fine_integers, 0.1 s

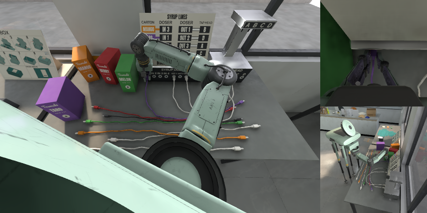R 683 328 65, 20 8 -98, 39 -92 0, 15. Base. Head 24 57. Camera 219 28 550, 50 22 -84, 41 -91 0
68329,32775,6454,-30222,-6151,-3340,1495,0,0,0,4191,9929

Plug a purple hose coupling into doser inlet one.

69101,33009,6454,-30174,-6101,-3542,913,-3,-5,-1,4211,9907
